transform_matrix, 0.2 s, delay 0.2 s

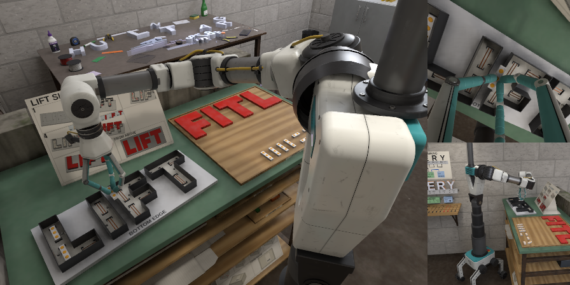R 563 -130 939, -1 0 -100, -54 -84 1, 5, tips 0 -11 199, 6 6 198, -5 6 198. Base. Camera 98 352 1549, 23 -76 -60, -96 -27 -3
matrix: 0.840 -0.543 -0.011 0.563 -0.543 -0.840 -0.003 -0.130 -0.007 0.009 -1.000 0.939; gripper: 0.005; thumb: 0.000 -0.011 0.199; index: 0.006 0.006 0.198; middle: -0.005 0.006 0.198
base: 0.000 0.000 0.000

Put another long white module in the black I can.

matrix: 0.844 -0.536 -0.003 0.595 -0.536 -0.844 -0.004 -0.104 0.000 0.005 -1.000 0.931; gripper: 0.000; thumb: 0.000 -0.003 0.196; index: 0.001 0.001 0.195; middle: 0.000 0.000 0.196
